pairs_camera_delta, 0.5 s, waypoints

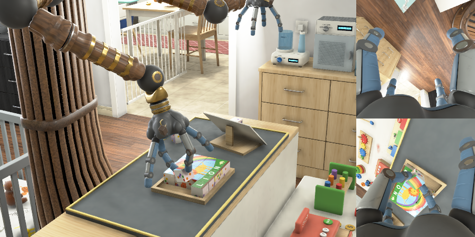R 10 146 1484, 32 93 16, -63 8 77, 36, tips 0 -27 179, 132 0 168, 0 28 179, -132 0 168. L 403 -454 2464, 4 93 37, -39 36 -85, 195, tips 0 110 179, 110 0 179, 0 -110 179, -110 0 179. Base. Camera 801, -4 -93 -37

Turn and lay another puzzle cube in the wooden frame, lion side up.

R: position x=-3 y=+1 z=+8 rotation rx=-0.5 ry=-13.7 rz=-7.5 grip=-15 thumb thumb_x=+0 thumb_y=+3 thumb_z=-1 index index_x=+0 index_y=+0 index_z=+0 middle middle_x=+0 middle_y=-5 middle_z=-2 ring ring_x=-1 ring_y=+0 ring_z=-1 | L: position x=+0 y=+1 z=+0 rotation rx=+0.0 ry=+0.0 rz=+0.1 | base forward=+0 left=+0 turn_left=+0.0
